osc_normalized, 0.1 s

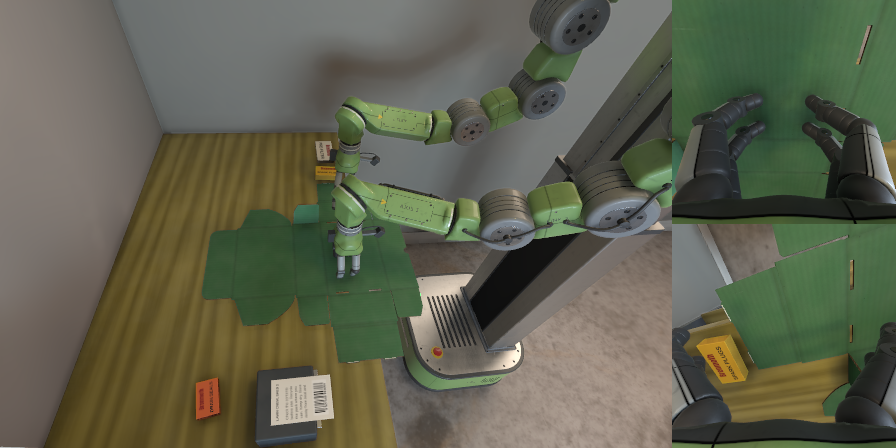R 518 -219 833, 1 0 -100, 25 97 0, 126, tips 18 -101 127, 18 103 128, -18 100 130, -18 -100 130. L 551 41 803, -1 0 -100, 0 100 0, 46, tips 19 31 146, 18 -31 147, -18 -31 147, -18 31 147. Base. Camera 679 528 1546, -13 -64 -76, -99 12 7

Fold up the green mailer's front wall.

[-0.140, 0.055, -0.001, -0.001, -0.002, -0.112, -1.00, 0.000, 0.000, 0.000, 0.000, 0.000, 0.000, 0.000, 0.000, 0.000, 0.000, 0.000, 0.000, 0.003, 0.002, -0.032, 0.000, 0.000, 0.000, 0.27, 0.000, 0.000, 0.000, 0.000, 0.000, 0.000, 0.000, 0.000, 0.000, 0.000, 0.000, 0.000, 0.000, 0.000, 0.000]
